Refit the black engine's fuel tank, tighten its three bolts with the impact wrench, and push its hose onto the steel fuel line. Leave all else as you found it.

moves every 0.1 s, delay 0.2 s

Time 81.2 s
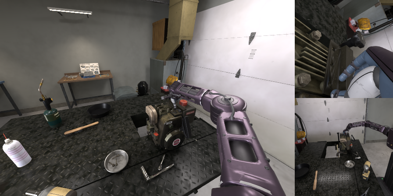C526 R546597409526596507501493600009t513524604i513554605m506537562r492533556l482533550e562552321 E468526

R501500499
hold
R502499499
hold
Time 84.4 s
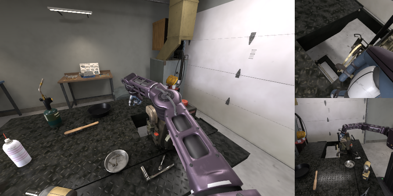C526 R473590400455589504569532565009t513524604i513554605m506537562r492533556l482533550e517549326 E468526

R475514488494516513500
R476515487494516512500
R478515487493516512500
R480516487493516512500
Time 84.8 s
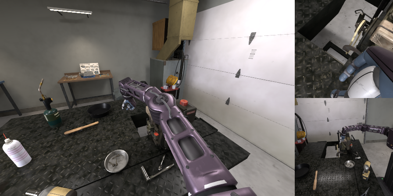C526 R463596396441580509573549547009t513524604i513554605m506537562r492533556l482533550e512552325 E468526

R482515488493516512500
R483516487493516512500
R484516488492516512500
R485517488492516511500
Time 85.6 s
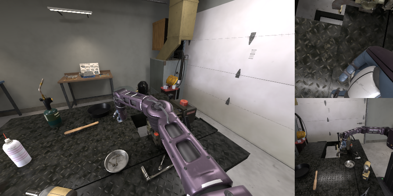C526 R449608388425562523565576502009t513524604i513554605m506537562r492533556l482533550e511559326 E468526

R490519488490516510500
R491519488490516509500
R492520487489516509500
R493520487489516509500
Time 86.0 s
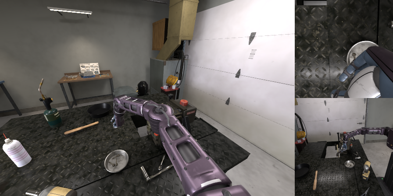C526 R445615384423556532552583479009t513524604i513554605m506537562r492533556l482533550e512564327 E468526

R494520487489516509500
R495520487488516509500
R495521487488515509500
R496521487487515509500
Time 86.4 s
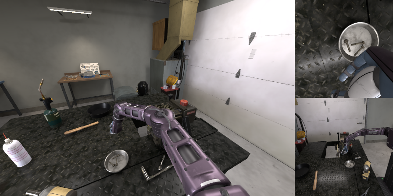C526 R443624379425552541532583454009t513524604i513554605m506537562r492533556l482533550e515570327 E468526

R497521486487515508500
R498521486486515508500
R498521486487514508500
R499521486486514507500
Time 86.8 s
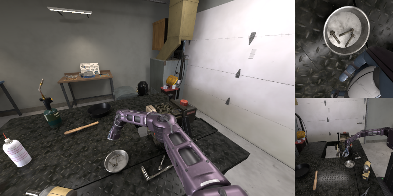C526 R441633375428552547512576436009t513524604i513554605m506537562r492533556l482533550e517576327 E468526

R499522485486514507500
R500522485485514507500
R501522485485514507500
R502522484485513506500
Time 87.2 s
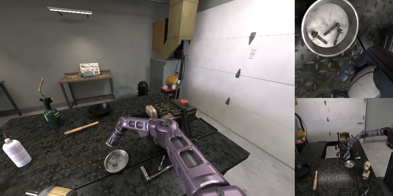C526 R441640371432554550494564424009t513524604i513554605m506537562r492533556l482533550e519580327 E468526

R502522484485513506500
R502522483484513506500
R503522483483512506500
R504521483483512506500
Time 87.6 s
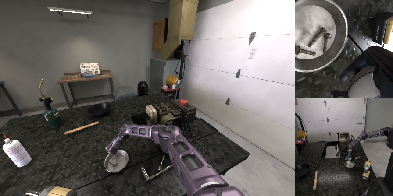C526 R442649365437559550475546415009t513524604i513554605m506537562r492533556l482533550e522587326 E468526

R504522483483512506500
R504522482484512506500
R504520482484511505500
R504517485486509504500
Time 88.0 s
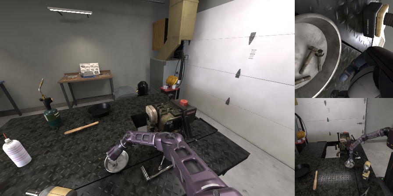C526 R444659358440566546456521413009t513524604i513554605m506537562r492533556l482533550e526597323 E468526

R503512489490506503500
R501507493494503502500
R500503496
hold
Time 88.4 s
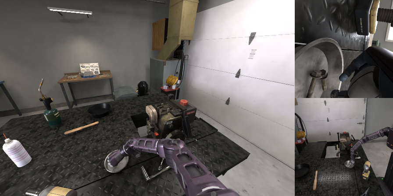C526 R445664354441569542448506415009t513524604i513554605m506537562r492533556l482533550e528601321 E468526

hold
hold
R497508501
R496516502501500500500
R496519501
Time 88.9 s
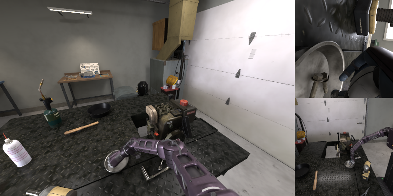C526 R445665354441570541447505415009t513524604i513554605m506537562r492533556l482533550e527602320 E468526

R498515500
R499508499
hold
hold
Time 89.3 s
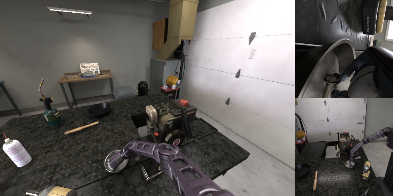C526 R444671355441569541447505415009t513524604i513554605m506537562r492533556l482533550e522606318 E468526

hold
hold
R500501499i500501500
hold
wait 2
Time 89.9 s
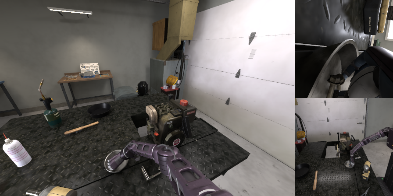C526 R444672355441569541447506415009t513524604i513554605m506537562r492533556l482533550e521606317 E468526

Rt499504500i500497500
hold
Rt500504500i501496500
Rt500504500i500496500
Rt500504500i500495500
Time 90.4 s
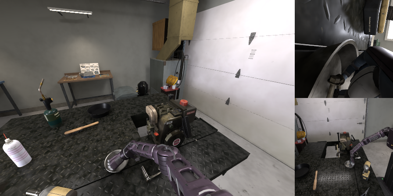C526 R444672355441569541447505415006t512527604i513553605m506537562r492533556l482533550e521606317 E468526

Rt500504500i501494500
Rt500504500i501493500
Rt500504500i501492499
Rt500501500i501495499
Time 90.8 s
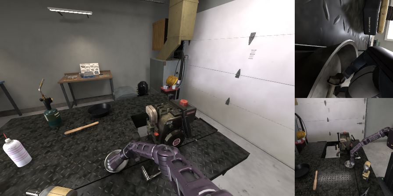C526 R444672355441569541447505415000t512531604i513550606m506537562r492533556l482533550e521606318 E468526

Rt501506498i502491497m500500499r500501499l500500499
Rt501508497i502490496m500500497r500500497l500500498
Rt501509497i502489496
Rm500500497l501500498
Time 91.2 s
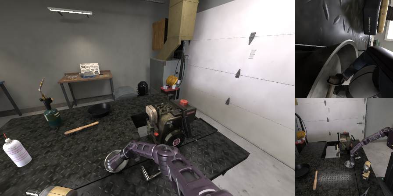C526 R444672355441569541447505415000t512532605i513548606m506537562r492534556l482533550e522606318 E468526

Rm500500497r500500498l501500498
Rr500500498
hold
Rm500500497r500500498l500500498
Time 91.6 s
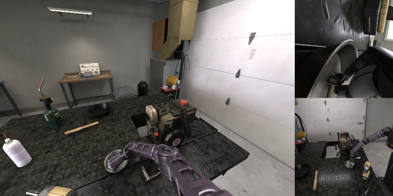C526 R444672355441569541447505415000t513532604i513548606m506537557r492533552l483533546e521606318 E468526

R501499500
R501490500
R501479501
R502468503503498499500t501506498i501493498r500501499l500501499
R504463506507495498500t501505498m500500501l500501500
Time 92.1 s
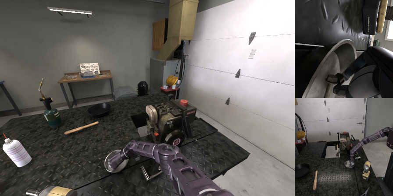C526 R444670355441569541447506415000t513532605i514547606m506537555r492533550l482533545e523606318 E468526

R507464510511491496500t501506498m500500502r499502500
R509466513514488495500l500500501
R510467516515486495500t500507498i501494498r500500501l500500501
R511467516515486495500
